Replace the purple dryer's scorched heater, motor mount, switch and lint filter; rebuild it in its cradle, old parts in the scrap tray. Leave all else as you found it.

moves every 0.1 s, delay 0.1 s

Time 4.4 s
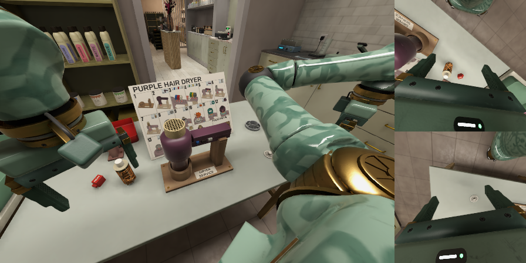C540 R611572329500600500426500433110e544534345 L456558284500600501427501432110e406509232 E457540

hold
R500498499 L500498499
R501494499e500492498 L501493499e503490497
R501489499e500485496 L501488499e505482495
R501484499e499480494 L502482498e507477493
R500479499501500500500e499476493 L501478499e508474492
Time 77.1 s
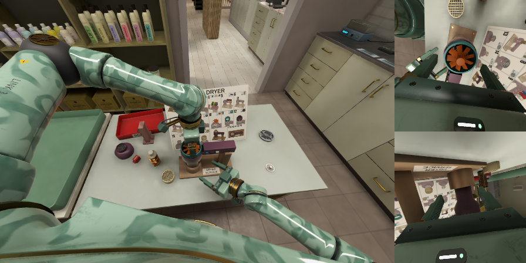C552 R510639308429534561435500424082e601603225 L496609321500600501488500599101e427531322 E512552

L500501500
L499507500
L498513500
L498516500
L499516500
L499509500
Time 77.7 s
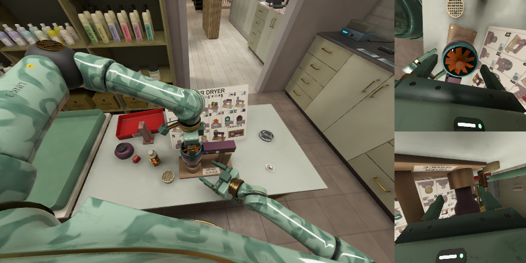C552 R510639308429534561435500424082e601603225 L495614321500600500488500599101e428535322 E512552

L500503500
hold
hold
L500499499500500500476
hold
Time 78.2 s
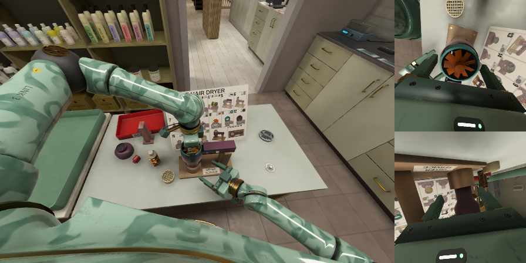C552 R510639308429534561435500424082e601603225 L495616321500600501488499599101e428536322 E512552

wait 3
L500500500500500500493
hold
hold
L499488500
L499476500
L499468500
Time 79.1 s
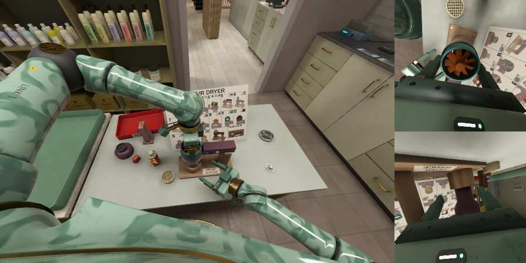C552 R510639308429534561435500424082e601603225 L495611321500600500488500599083e427532322 E512552

L499466500
L499472500500500500500
L496479498500499500500
L486483495500498500500
L474485492500497500500
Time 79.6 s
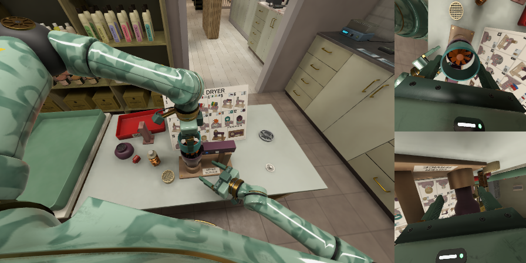C552 R510639308429534561435500424082e601603225 L492598320501600501487499599083e422523320 E512552

L460490487499495500500
L451496484499493500500
L448503483500492501500
L448510483500491501500
L450518484500490501500
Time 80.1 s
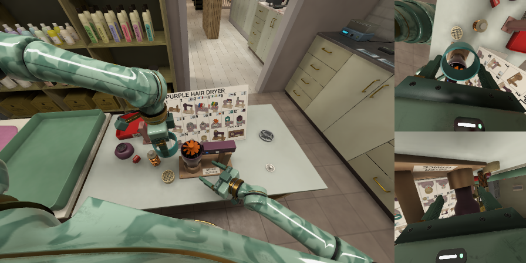C552 R510639308429534561435500424082e601603226 L471596313501600501476499597083e403522312 E512552

L452524484499489501500
L455530485499489500500
L459535487500489500500
L463540488500490501500
L468544489500490501500
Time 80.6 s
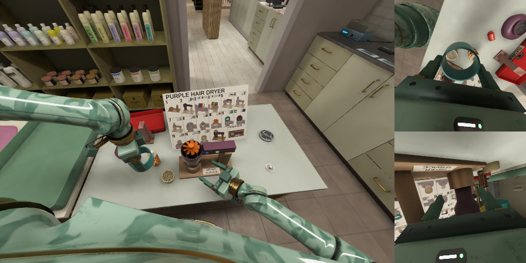C552 R510639308429534561435500424082e601603226 L447612306501600500457500590083e381533294 E512552

L474547491500490500500e487522479
L478549493500491500500
L483551495501492500500
L489550497501493500500e504520503
L495542497500495500500
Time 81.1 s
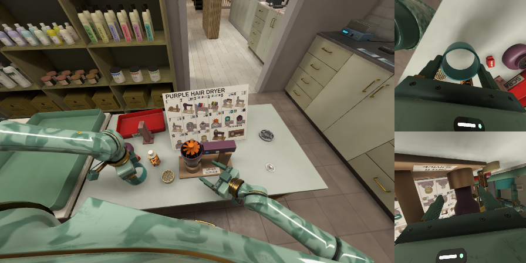C552 R510638308429534561435500424082e601603225 L435638302500600500443500582083e375544285 E512552

L498533498500497499500
L500524500
L500518500
L500510500
L500503500500500500516
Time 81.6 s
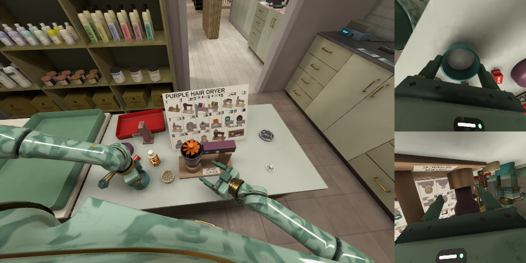C552 R510638308429534561435500424082e601603225 L433653302501600500440500580083e379551289 E512552

L500501500
hold
hold
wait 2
L500489500
L500478500
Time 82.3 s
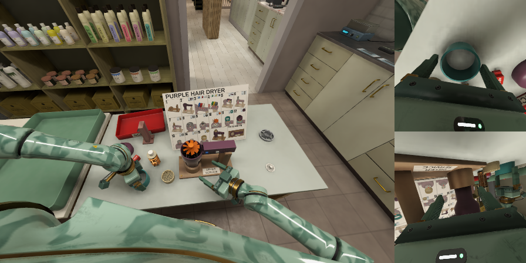C552 R510638308429534561435500424082e601603225 L434653302501600500440500580099e379552289 E512552

L503469500500501500500
L506463502500503500500
L513460504500506501500
L521460506500508501500
L529461509500509500500
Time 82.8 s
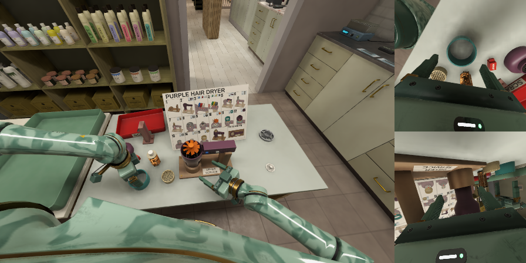C552 R510638308429534561435500424082e601603225 L438634303500600501445500583099e376545287 E512552

L534464511500510500460e519488529
L538467512500511500460
L541470512500511501460
L542473513500511500477
L543474513500512500500
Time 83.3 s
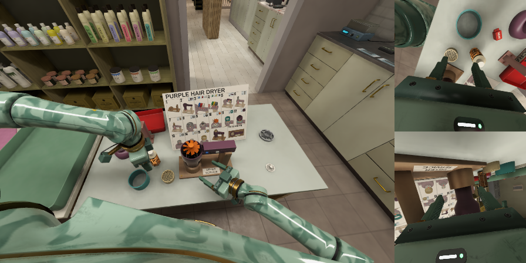C552 R510638308429534561435500424082e601603225 L455618308500600501459499591054e387540300 E512552

L543476514500511500500
L544478514500511500500
L545480514500510500500
L545481513500509500500
L542484513500507499500
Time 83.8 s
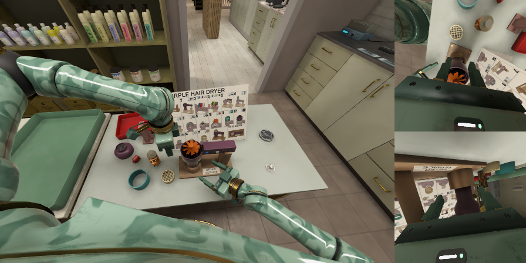C552 R510638308429534561435500424082e601603225 L480605316500600500480499598040e413531318 E512552

L536489511500506499500
L525496508
L516502505500502500500
L507509502
L502514500
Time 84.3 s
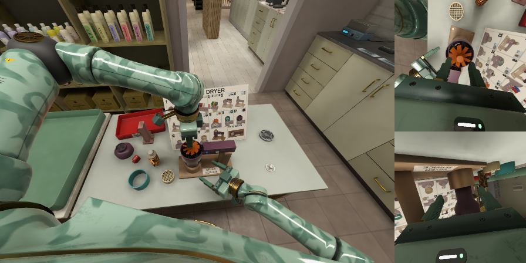C552 R510638308429534561435500424082e601603225 L495601321500600500488500599040e424530321 E512552

L500510500
hold
hold
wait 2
L500505499
L501510499500500499500
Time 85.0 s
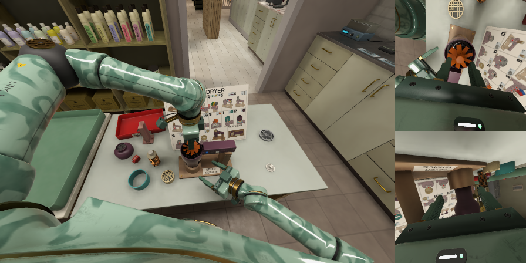C552 R510638308429534561435500424082e601603225 L495605321500600500488500599040e426533322 E512552

L501513500
L500512500
L500507499
L500502499
hold
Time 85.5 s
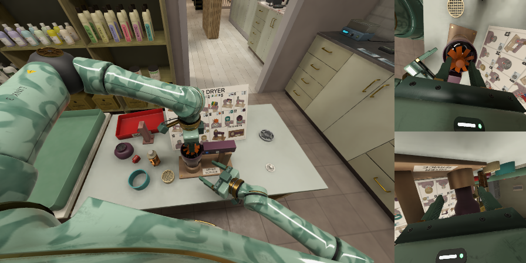C552 R510638308429534561435500424082e601603225 L496611321501600500488500599040e426537322 E512552

L500500500500500500473
hold
hold
hold
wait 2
L499489499500500500490
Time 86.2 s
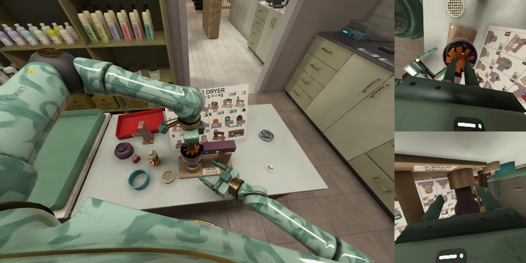C552 R510638308429534561435500424082e601603225 L496611321501600500488500599020e426537322 E512552

L499478499
L500473500
L499475500
L494481499
L486488498
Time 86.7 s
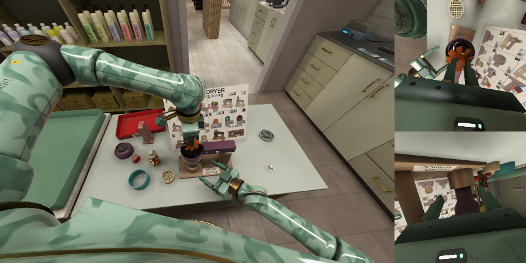C552 R510638308429534561435500424082e601603225 L495601321501600500488500599020e424530321 E512552

L473493496
L461496494
L453501493
L449505493
L448508492
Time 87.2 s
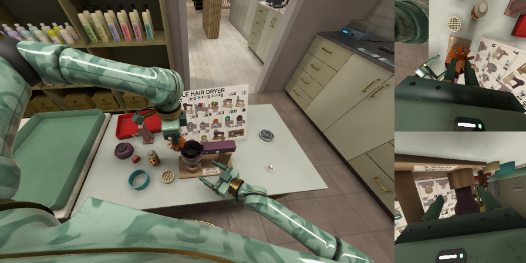C552 R510638308429534561435500424082e601603225 L480598319501600500488500599020e408529316 E512552

L449511492
L450514492
L450517493
L451519493
L452520493500500500500
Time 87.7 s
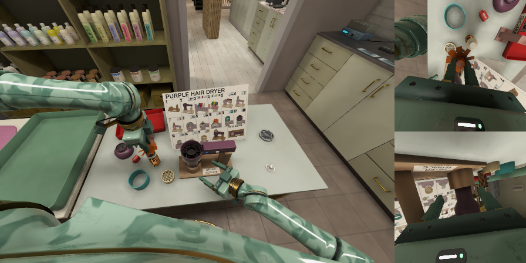C552 R510638308429534561435500424082e601603225 L452605315501600500488500599020e384535297 E512552

L454522493
L455524494
L455527494
L457528494
L458531494
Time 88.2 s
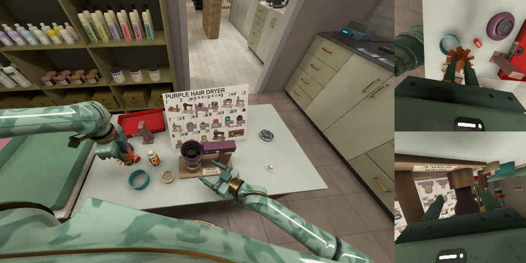C552 R510638308429534561435500424082e601603225 L425620312501600500488500599020e368540271 E512552

L461532494
L466534495501500500500
L472534496
L483529498
L492523499
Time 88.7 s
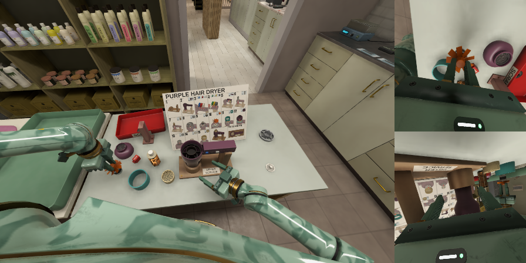C552 R510638308429534561435500424082e601603225 L408636309501600501488500599020e366540266 E512552

L498519499
L500515499
L500508500
L500503500500499500519
hold
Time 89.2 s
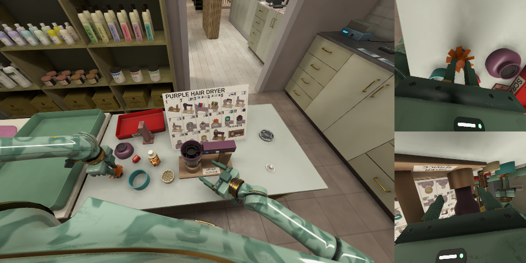C552 R510638308429534561435500424082e601603225 L406646309501600501489499599020e368542270 E512552

hold
hold
hold
hold
hold
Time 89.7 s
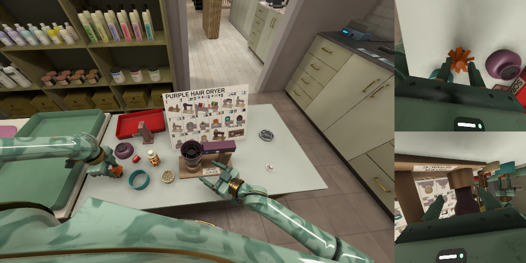C552 R510638308429534561435500424082e601603225 L406646309501600501488499599039e368543270 E512552

L500491500
L501483500
L506482500
L512484501
L524484503
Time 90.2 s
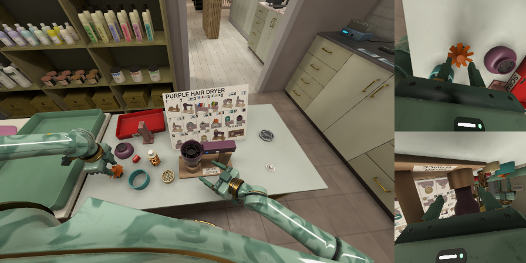C552 R510638308429534561435500424082e601603225 L407640309501600501488499599039e367541268 E512552

L536481505
L544480505
L548480506e514499535
L550480506499501500500e519498541
L550480507500501501515
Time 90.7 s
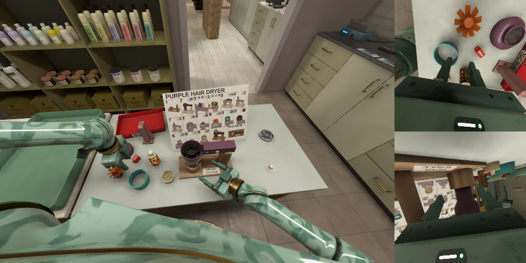C552 R510638308429534561435500424082e601603225 L431629312501600501488499599039e373541283 E512552

L551482506
L551483506
L551483507
L551483507
L551483507
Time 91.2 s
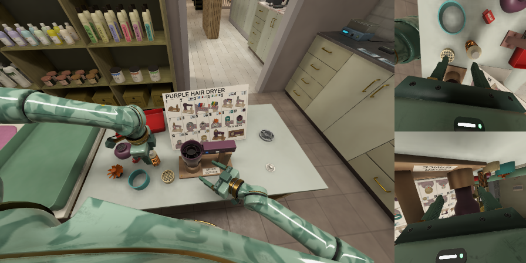C552 R510638308429534561435500424082e601603225 L458620316500600501488499599054e391540305 E512552

L551484506
L551485506e548488529
L551486507500500500500
L548488507
L542491505
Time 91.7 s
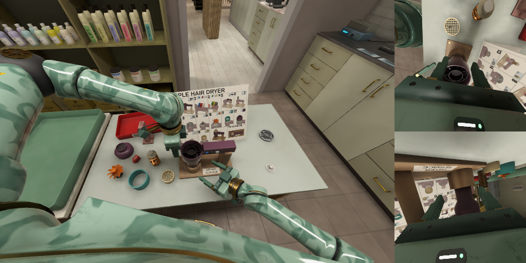C552 R510639308429534561435500424082e601603225 L483613319499600501488499599054e412535318 E512552

L531496504
L520501503
L510509501
L503514500
L500510499
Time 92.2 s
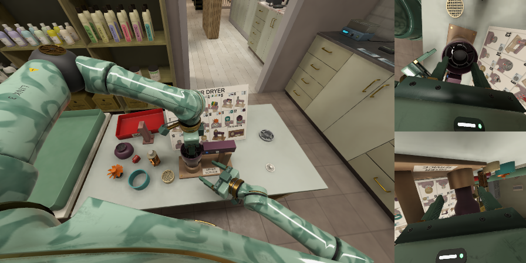C552 R510638308429534561435500424082e601603225 L496615321500600501488499599054e427537322 E512552

hold
hold
hold
hold
L500506500
L500512499
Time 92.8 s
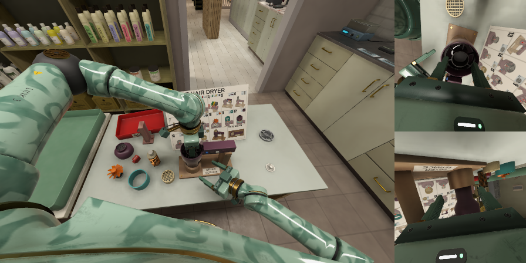C552 R510638308429534561435500424082e601603225 L496616321500600501488499599054e427537322 E512552

L499514499500500499500
L499513499
L500508499
hold
hold
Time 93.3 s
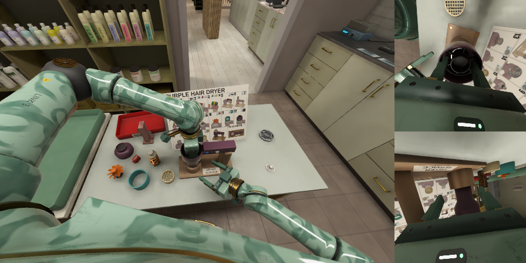C552 R510638308429534561435500424082e601603225 L495622320501600501488499599054e427542322 E512552

L500499500500500500460
L499500500500500500460
L499500500500500500460
L500500500500500500490
L500500500500500500490
L500500500500500500490
hold
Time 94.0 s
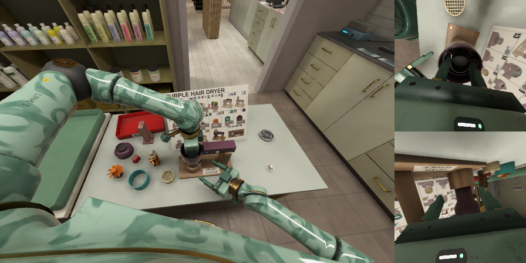C552 R510638308429534561435500424082e601603225 L495622321501600501488499599043e427542322 E512552

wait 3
L500489499
L500477499
L499472500
L498474500
L494479503
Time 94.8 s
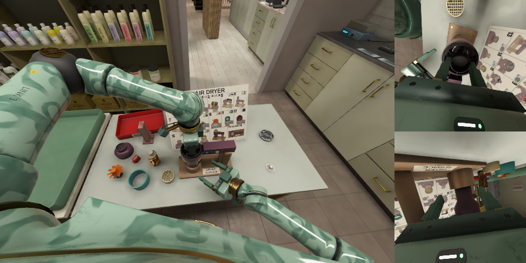C552 R510638308429534561435500424082e601603225 L495613321501600501488499599043e426537322 E512552

L487482508
L476483515501500501500
L466482520
L458484524502500501500
L454487527502500501500
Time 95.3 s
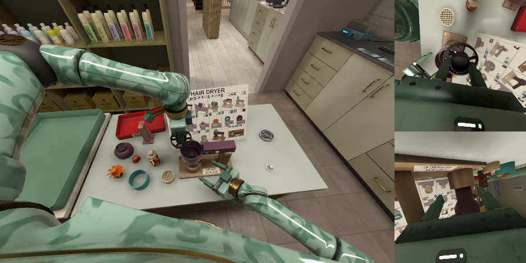C552 R510638308429534561435500424082e601603225 L481602329500600502488498599043e412529317 E512552

L453492528502500502500
L453496528503500502500
L453500528503500502500
L453503529503500502500
L453506529503500502500
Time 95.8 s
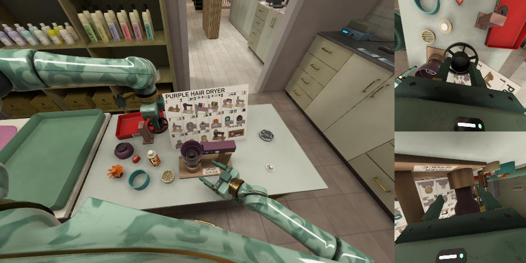C552 R510638308429534561435500424082e601603225 L458600343498600506488494599043e397530309 E512552

L454509528504499502500
L454512528
L455515527503500501500
L456518527504500502500
L456520527504500502500
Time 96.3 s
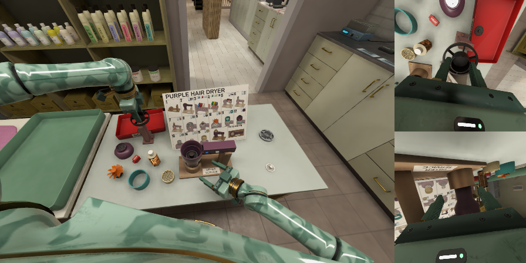C552 R510638308429534561435500424082e601603225 L431608359495599511488488599043e387537301 E512552

L457523526504500502500
L459525526
L460528525503500501500e504510504
L462530525504500501500
L464533523
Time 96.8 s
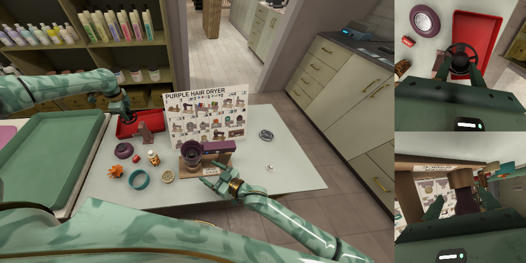C552 R510638308429534561435500424082e601603225 L411620371493599515489484598043e387541300 E512552

L467533521503500501500
L473530517
L481526513502500501500
L491521508
L498517503
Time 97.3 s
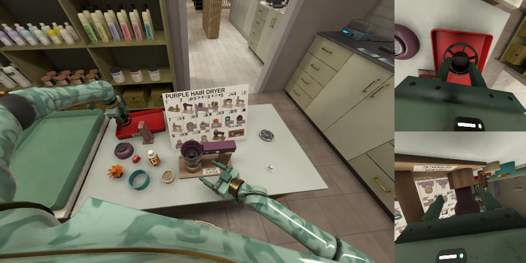C552 R510638308429534561435500424082e601603225 L396636380491598518489481598043e393551304 E512552

L501509501
L502503500
hold
hold
hold
L497504502
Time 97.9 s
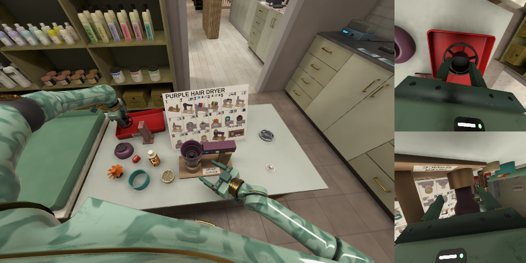C552 R510638308429534561435500424082e601603225 L396639381491598519489480597043e395554306 E512552

L495510504
L496520504
L498527503
L500526501
L500520499
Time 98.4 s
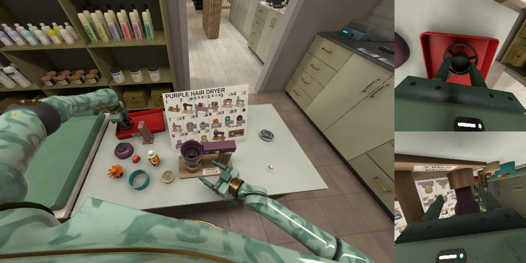C552 R510638308429534561435500424082e601603225 L394647382491598518489481598043e402560308 E512552

L500511499
L500504499501500500510
L500502500501500500509
hold
hold
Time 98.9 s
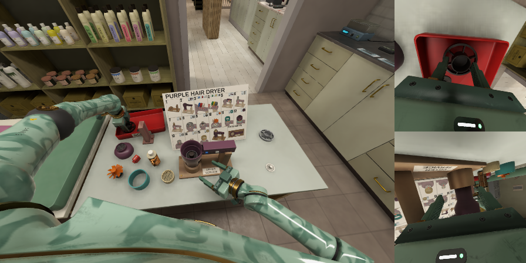C552 R510638308429534561435500424082e601603225 L394653382491598519489480597052e405564309 E512552

hold
hold
hold
L500488500
L501476499
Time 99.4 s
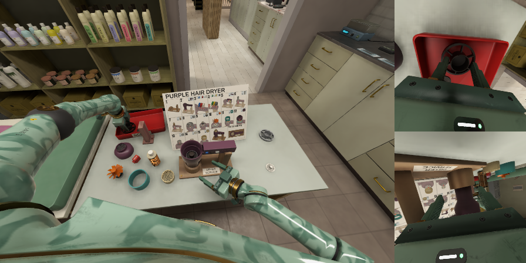C552 R510638308429534561435500424082e601603225 L394653382491598519489480597052e405564308 E512552

L503467496499500500500e478472495
L507462492
L514459487499500499500
L520461481498500499500
L527464476498500499500
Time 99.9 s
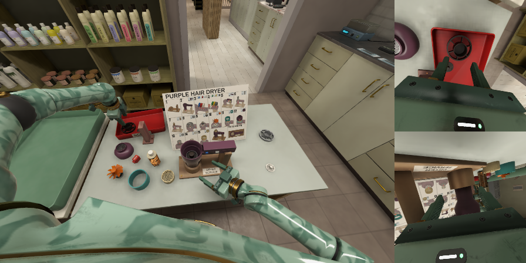C552 R510638308429534561435500424082e601603225 L400632377492598518489481598052e390548303 E512552

L533468473498500499504
L538472471497500499500
L540476471497500499500
L541479471497500499500
L543482471497500499500e501489502
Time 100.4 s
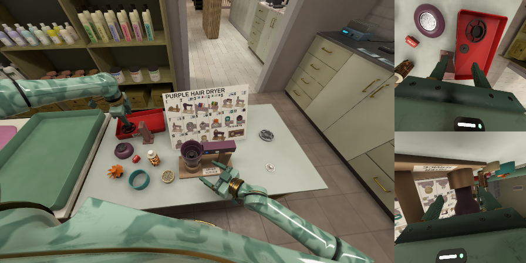C552 R510638308429534561435500424082e601603225 L417619364493598516488483598056e385542298 E512552

L545484471497500499500
L546485472497500498500
L547487473497500498500
L548489474497500499500
L549490475497500499500
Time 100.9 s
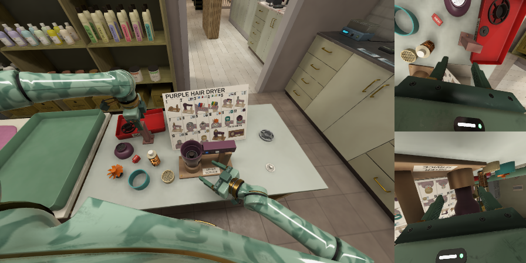C552 R510638308429534561435500424082e601603225 L441611350495599512488488598056e387537301 E512552

L549490476497500499500
L549491477497501499500e529490522
L549492478497501499500
L549493480497500498500
L550494481
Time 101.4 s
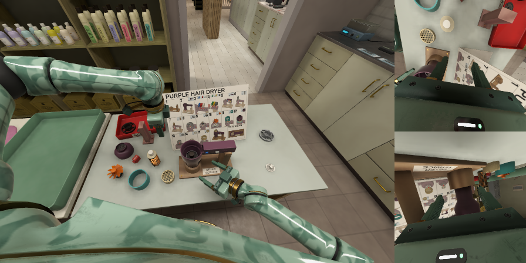C552 R510638308429534561435500424082e601603225 L469606337497600507488493599056e404533314 E512552

L551494482498500499500
L551495483497500499500
L551496485
L551496486498500498500
L552497488
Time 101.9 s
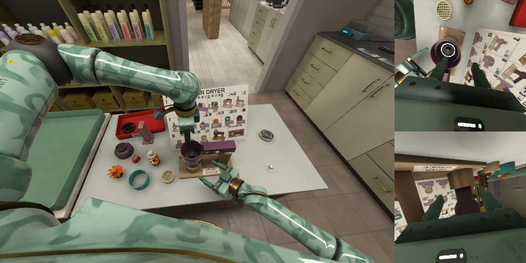C552 R510638308429534561435500424082e601603225 L497604328498600503488497599056e428530322 E512552

L552498489499500499500
L550500491499500499500
L544501494
L533503497499500499500
L522505499
